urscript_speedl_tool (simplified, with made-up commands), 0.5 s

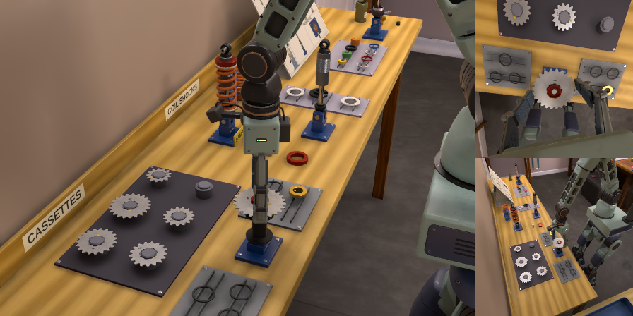R 38 685 969, 0 100 1, 0 -1 100, 97. Base. Camera 806, 0 53 85, 100 0 0

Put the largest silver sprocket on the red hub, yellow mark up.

speedl(in_tool([-0.001, 0.000, 0.024, 0.00, -0.01, 0.00]), a=5)
rq_move(85)
set_base([0.000, 0.000, 0.000])
